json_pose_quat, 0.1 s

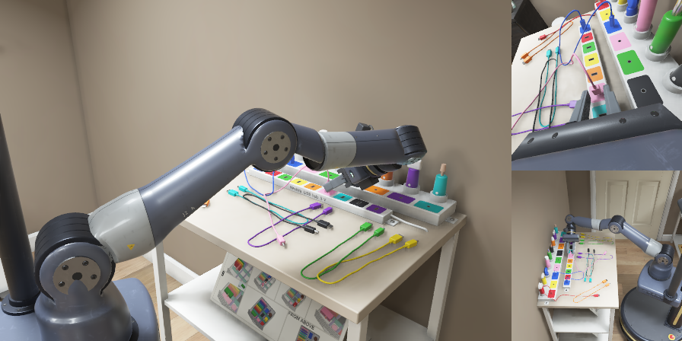R 642 227 47, -36 68 -63, 88 47 -1, 27. Base. Camera 151 -653 481, 29 88 -37, 95 -31 0
{"arm": {"position": [0.642, 0.227, 0.047], "rotation": [0.367, -0.468, -0.773, -0.219], "gripper": 0.027}, "base": [0.000, 0.000, 0.000]}

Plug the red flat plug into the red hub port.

{"arm": {"position": [0.650, 0.210, 0.064], "rotation": [0.367, -0.468, -0.773, -0.220]}}
